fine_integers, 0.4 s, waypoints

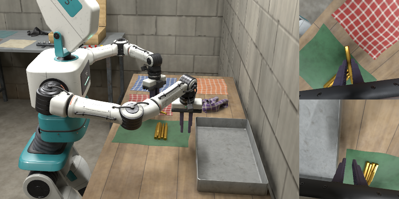R 584 -12 87, 2 24 -97, -100 10 0, 22. L 443 234 79, 0 0 -100, 66 75 0, 15. Base. Camera 432 -1441 876, -1 91 -41, 100 1 0
58408,-1179,8681,-19826,21874,2390,2185,44318,23396,7885,11049,29405,41,1498,0,0,0

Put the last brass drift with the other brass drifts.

58374,-1175,8692,-19825,21872,2395,2185,45954,17704,8105,17616,25941,32,0,-8,0,1
